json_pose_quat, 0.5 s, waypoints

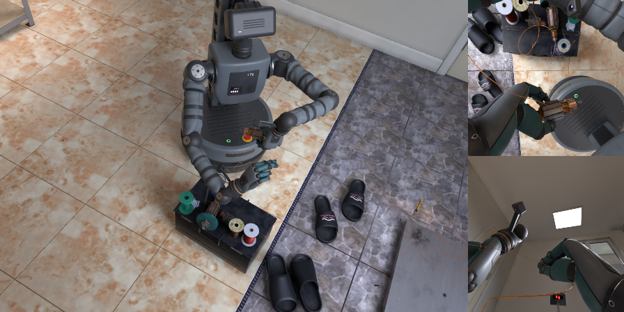R 511 -5 483, -8 99 13, 19 -11 97, 0, tips 16 44 125, 25 50 126, 7 48 126, -10 43 56, -22 42 51. L 310 28 420, -85 3 -53, -52 16 84, 35, tips 15 -23 124, 24 -73 125, 6 -71 126, -10 -43 56, -22 -42 51. Camera 1254 -508 1595, -57 26 -78, 29 95 11
{"right": {"position": [0.511, -0.005, 0.483], "rotation": [0.098, -0.036, -0.659, -0.745], "gripper": 0.000, "thumb": [0.016, 0.044, 0.125], "index": [0.025, 0.050, 0.126], "middle": [0.007, 0.048, 0.126], "ring": [-0.010, 0.043, 0.056], "little": [-0.022, 0.042, 0.051]}, "left": {"position": [0.310, 0.028, 0.420], "rotation": [0.360, 0.560, -0.671, -0.326], "gripper": 0.035, "thumb": [0.015, -0.023, 0.124], "index": [0.024, -0.073, 0.125], "middle": [0.006, -0.071, 0.126], "ring": [-0.010, -0.043, 0.056], "little": [-0.022, -0.042, 0.051]}}

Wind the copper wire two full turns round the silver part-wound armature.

{"right": {"position": [0.511, -0.003, 0.493], "rotation": [0.118, -0.043, -0.644, -0.755], "thumb": [0.016, 0.057, 0.121], "index": [0.022, 0.042, 0.122], "middle": [0.006, 0.042, 0.123], "ring": [-0.010, 0.042, 0.056], "little": [-0.022, 0.041, 0.051]}, "left": {"position": [0.306, 0.020, 0.417], "rotation": [0.385, 0.545, -0.677, -0.311], "gripper": 0.020, "thumb": [0.017, -0.053, 0.114], "index": [0.022, -0.053, 0.120], "middle": [0.006, -0.056, 0.120], "ring": [-0.011, -0.043, 0.056], "little": [-0.021, -0.041, 0.052]}}
